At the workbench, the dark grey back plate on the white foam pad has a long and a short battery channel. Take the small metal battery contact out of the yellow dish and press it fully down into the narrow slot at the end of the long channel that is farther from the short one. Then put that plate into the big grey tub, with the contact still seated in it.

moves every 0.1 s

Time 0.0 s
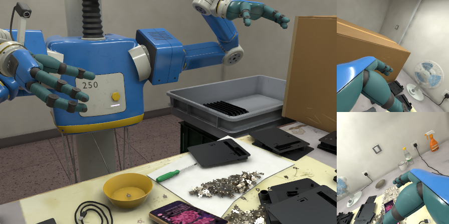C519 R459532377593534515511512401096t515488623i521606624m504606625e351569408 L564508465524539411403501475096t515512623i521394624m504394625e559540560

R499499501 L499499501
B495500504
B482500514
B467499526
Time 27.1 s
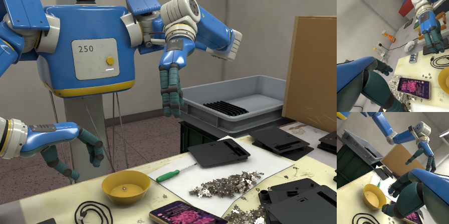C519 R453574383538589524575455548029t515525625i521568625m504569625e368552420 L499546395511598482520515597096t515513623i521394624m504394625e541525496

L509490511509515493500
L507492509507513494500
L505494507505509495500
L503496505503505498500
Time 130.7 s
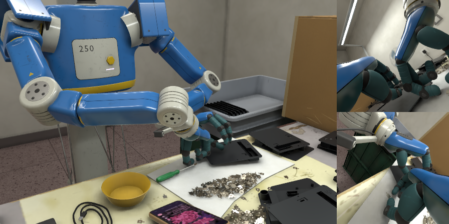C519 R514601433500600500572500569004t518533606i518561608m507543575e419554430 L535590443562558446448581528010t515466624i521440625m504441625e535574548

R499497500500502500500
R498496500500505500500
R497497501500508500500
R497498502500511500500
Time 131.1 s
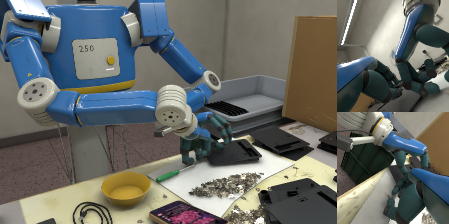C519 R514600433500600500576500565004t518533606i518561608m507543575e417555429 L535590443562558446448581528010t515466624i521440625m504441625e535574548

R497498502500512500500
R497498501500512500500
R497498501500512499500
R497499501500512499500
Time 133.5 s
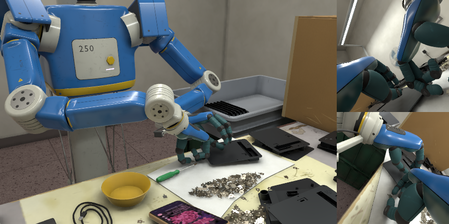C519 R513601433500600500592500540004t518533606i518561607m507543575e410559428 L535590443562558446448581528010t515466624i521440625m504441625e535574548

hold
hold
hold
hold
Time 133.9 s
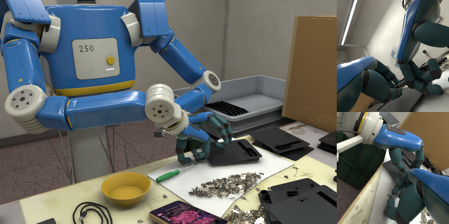C519 R513601433500600500592500540004t518533606i518561607m507543575e410559428 L535590443562558446448581528010t515466624i521440625m504441625e535574548

hold
hold
hold
hold
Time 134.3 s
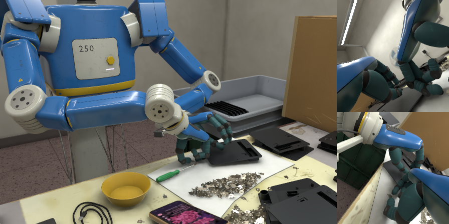C519 R513601433500600500592500540004t518533606i518561607m507543575e410559428 L535590443562558446448581528010t515466624i521440625m504441625e535574548

hold
hold
hold
hold
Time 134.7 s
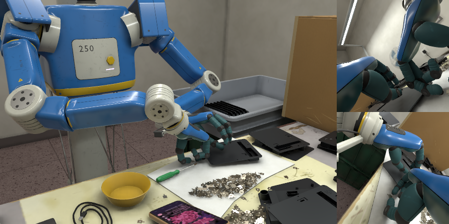C519 R513601433500600500592500540004t518533606i518561607m507543575e410559428 L535590443562558446448581528010t515466624i521440625m504441625e535574548

hold
hold
hold
Rt500505500i501495500
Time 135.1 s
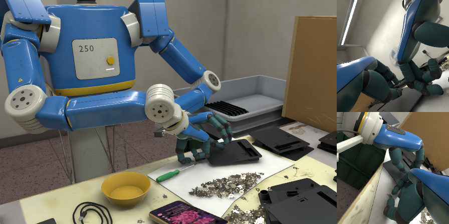C519 R513601433500600500592500540004t518533606i518561607m507543575e410559428 L535590443562558446448581528010t515466624i521440625m504441625e535574548

hold
hold
Ri500495500
hold
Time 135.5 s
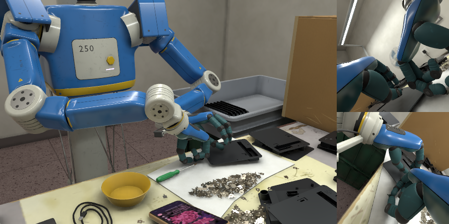C519 R513601433500600500592500540000t518538606i519555608m507543575e410559428 L535590443562558446448581528010t515466624i521440625m504441625e535574548

Rt500501500i501495500
Rt500503500i500497500
hold
Rt500500499
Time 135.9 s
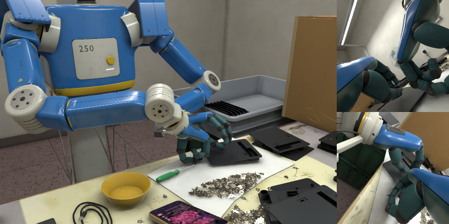C519 R513601433500600500592500540000t518539607i519552608m507543575e410559428 L535590443562558446448581528010t515466624i521440625m504441625e535574548

Rt500502498i500498499m500500498
Rm500500497
Ri501497499m500500497
Rt500503499m500500497
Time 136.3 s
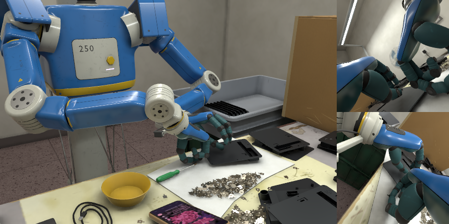C519 R513601433500600500592500540000t517539606i519551607m507543572e410559428 L535590443562558446448581528010t515466624i521440625m504441625e535574548

Rm500500497
Ri500498499m500500497
Rm500500497
hold
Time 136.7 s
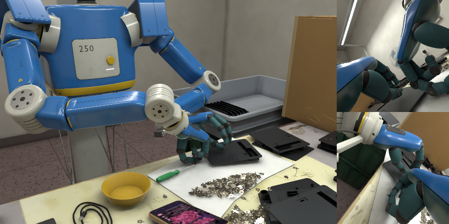C519 R513601433500600500592500540000t517539606i520550607m507543568e410559428 L535590443562558446448581528010t515466624i521440625m504441625e535574548

Rm500501498
Rt501503498
hold
hold
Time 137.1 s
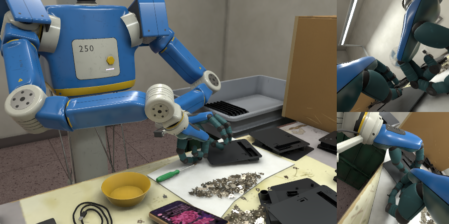C519 R513601433500600500592500540000t517539606i520550607m507544566e410559428 L535590443562558446448581528010t515466624i521440625m504441625e535574548

R499499501
hold
hold
hold
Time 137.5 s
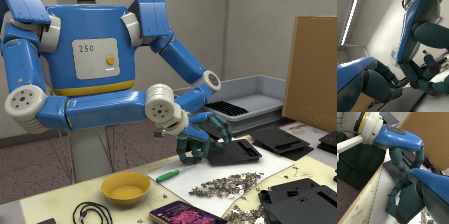C519 R513601433500600500592500540000t517539606i520550607m507544566e410559428 L535590443562558446448581528010t515466624i521440625m504441625e535574548

hold
R499498500
R499497500
hold
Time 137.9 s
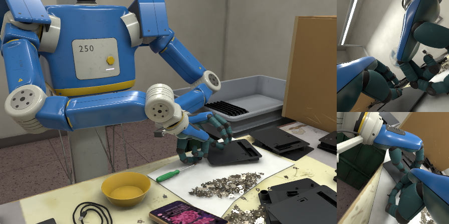C519 R513601433500600500592500540000t517539606i520550607m507544566e410559428 L535590443562558446448581528010t515466624i521440625m504441625e535574548

R498496500
R498496500
R499496500
hold
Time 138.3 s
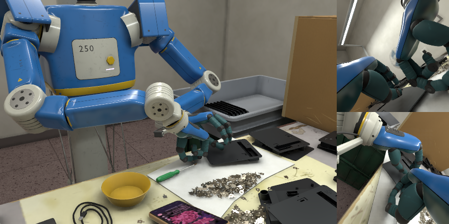C519 R513600433500600500592500540000t518539606i520550607m507544566e410558428 L535590443562558446448581528010t515466624i521440625m504441625e535574548

hold
hold
hold
hold
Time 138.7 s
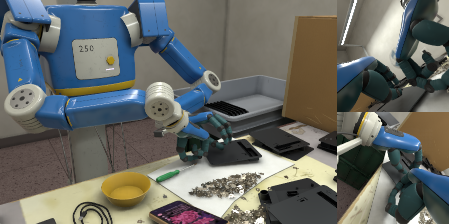C519 R513600433500600500592500540000t518539606i520550607m507544566e410558428 L535590443562558446448581528010t515466624i521440625m504441625e535574548

hold
hold
hold
hold
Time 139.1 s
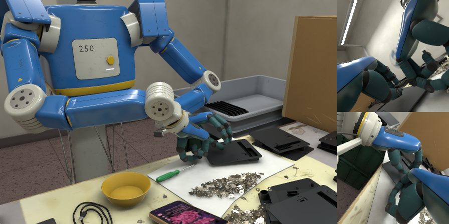C519 R513600433500600500592500540000t518539606i520550607m507544566e410558428 L535590443562558446448581528010t515466624i521440625m504441625e535574548

hold
hold
hold
hold
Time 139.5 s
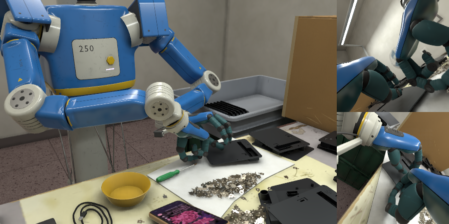C519 R513600433500600500592500540000t518539606i520550607m507544566e410558428 L535590443562558446448581528010t515466624i521440625m504441625e535574548

hold
hold
hold
hold
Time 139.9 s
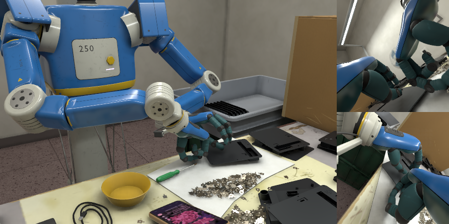C519 R513600433500600500592500540000t518539606i520550607m507544566e410558428 L535590443562558446448581528010t515466624i521440625m504441625e535574548

hold
hold
hold
hold
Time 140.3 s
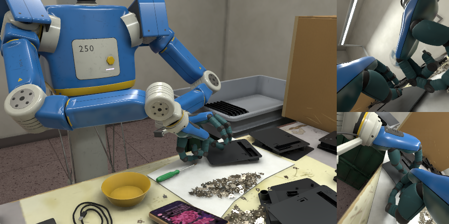C519 R513600433500600500592500540000t518539606i520550607m507544566e410558428 L535590443562558446448581528010t515466624i521440625m504441625e535574548

hold
hold
hold
hold
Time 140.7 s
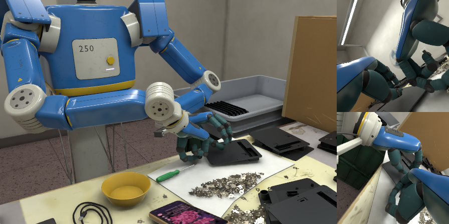C519 R513600433500600500592500540000t518539606i520550607m507544566e410558428 L535590443562558446448581528010t515466624i521440625m504441625e535574548

hold
hold
hold
hold
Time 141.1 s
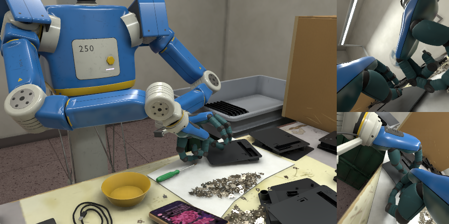C519 R513600433500600500592500540000t518539606i520550607m507544566e410558428 L535590443562558446448581528010t515466624i521440625m504441625e535574548

hold
hold
hold
hold
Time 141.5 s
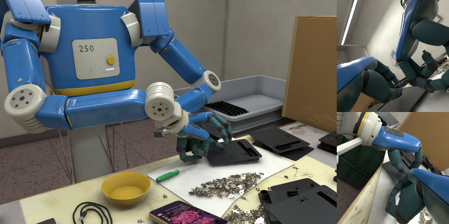C519 R513600433500600500592500540000t518539606i520550607m507544566e410558428 L535590443562558446448581528010t515466624i521440625m504441625e535574548

hold
hold
hold
hold
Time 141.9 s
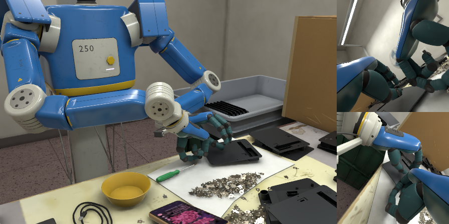C519 R513600433500600500592500540000t518539606i520550607m507544566e410558428 L535590443562558446448581528010t515466624i521440625m504441625e535574548

hold
hold
hold
hold
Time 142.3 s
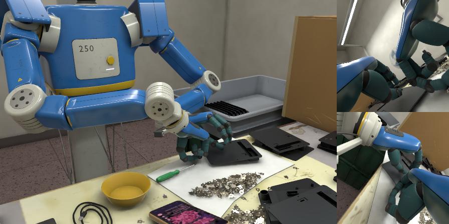C519 R513600433500600500592500540000t518539606i520550607m507544566e410558428 L535590443562558446448581528010t515466624i521440625m504441625e535574548

hold
hold
hold
hold
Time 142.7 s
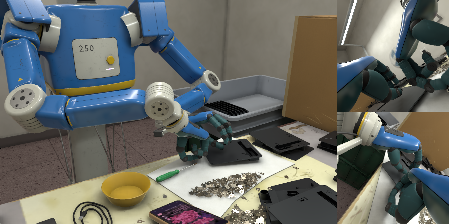C519 R513600433500600500592500540000t518539606i520550607m507544566e410558428 L535590443562558446448581528010t515466624i521440625m504441625e535574548

hold
hold
hold
hold
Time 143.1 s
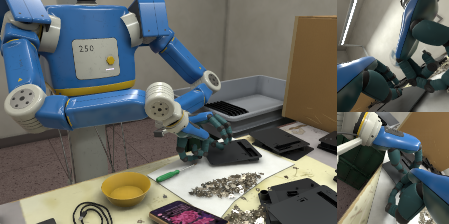C519 R513600433500600500592500540000t518539606i520550607m507544566e410558428 L535590443562558446448581528010t515466624i521440625m504441625e535574548

hold
hold
hold
hold
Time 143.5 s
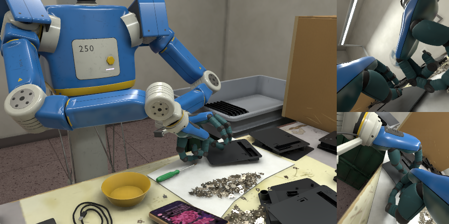C519 R513600433500600500592500540000t518539606i520550607m507544566e410558428 L535590443562558446448581528010t515466624i521440625m504441625e535574548

hold
hold
hold
hold
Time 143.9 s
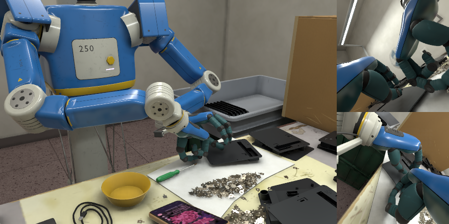C519 R513600433500600500592500540000t518539606i520550607m507544566e410558428 L535590443562558446448581528010t515466624i521440625m504441625e535574548

L502498500500505499500
R499498501 L507497500499509499500
R499494501 L510496500499512500500
R499491501 L510496499499512500500e518477514
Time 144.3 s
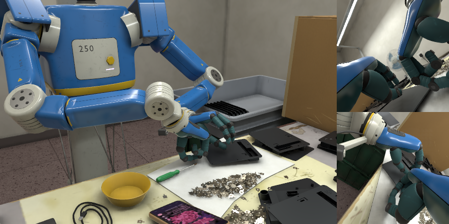C519 R513599434500600500592500540000t518539606i520550607m507544566e410558428 L537589442556557440452581533010t515466624i521440625m504441625e539569552

R500490501 L510496499499512500500
R501492502500501499500 L510496498499512500500
R503494505500502499500 L510496499500513500500
R505496506500502499500 L511496499500513499500
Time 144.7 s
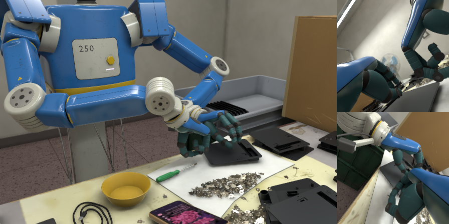C519 R514596434501600500592499538000t518539606i520550607m507544566e411557428 L541588441545557431458582540010t515466624i521440625m504441625e545560557

R506497507500502498500 L511496499499513499500
R506498507501503498500 L511496498499512500500
R505499507501503498500 L509498498499510500500
R505498507501503498500 L506500499499508500500
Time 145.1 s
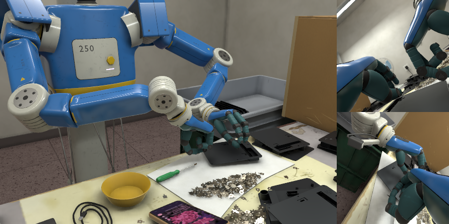C519 R517596437503600501594497535000t518539606i520550607m507544566e412558429 L545587440533556424466582545010t515466624i521440625m504441625e549552561

R506498507500503498500 L503501500
R506498507500503498500 L501499500500502500500
R506498507501503498500
R505498507501503498500
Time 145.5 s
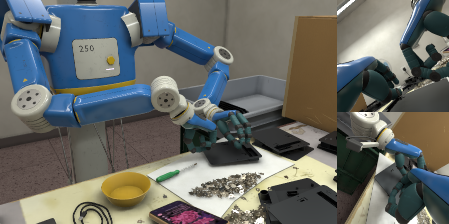C519 R520596440506600502595494531000t518539606i520550607m507544566e413559430 L546588440530555422468583546010t515466624i521440625m504441625e549551562

R506498507501503498500
R506499507500503498500
R505499507500503499500
R503500506500502499500
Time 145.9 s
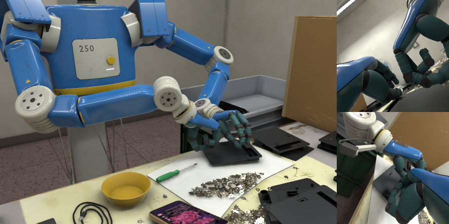C519 R523596442508600502596492527000t518539606i520550607m507544566e415560432 L546588440530555422468582546010t515466624i521440625m504441625e549551562

R502500504
R500501501500501499500
R499501500
R499501500
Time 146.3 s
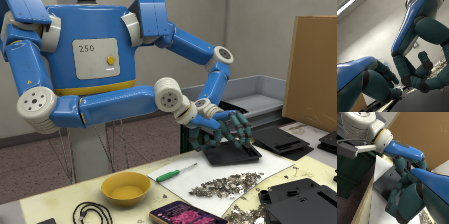C519 R524597443509600502596491526000t518539606i520550607m507544566e415561432 L546588440530555422468582546010t515466624i521440625m504441625e549551562

hold
hold
hold
hold
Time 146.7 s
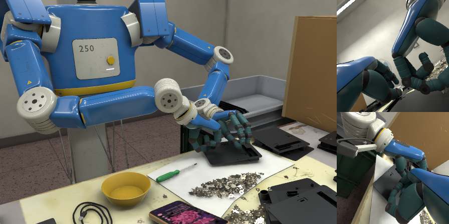C519 R524597443509600502596491526000t518539606i520550607m507544566e415561432 L546588440530555422468582546010t515466624i521440625m504441625e549551562

hold
hold
hold
hold
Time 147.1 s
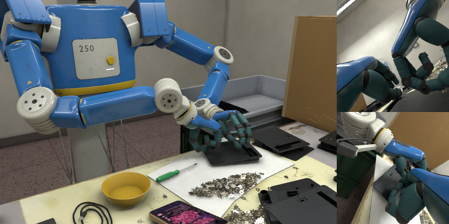C519 R524597443509600502596491526000t518539606i520550607m507544566e415561432 L546588440530555422468582546010t515466624i521440625m504441625e549551562

R499499500
R499500500
R499501501
hold
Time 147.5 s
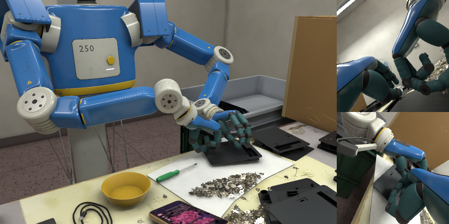C519 R524598443509600502596491526000t518539606i520550607m507544566e415561433 L546588440530555422468582546010t515466624i521440625m504441625e549551562

R499500500
R499500500
hold
R499500501
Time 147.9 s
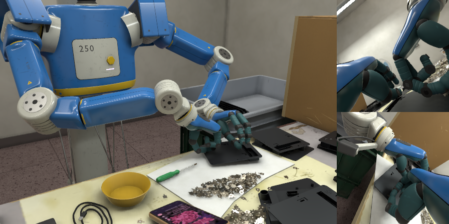C519 R524598443509600502596491526000t518539606i520550607m507544566e415561433 L546588440530555422468582546010t515466624i521440625m504441625e549551562

hold
hold
R499499500
hold
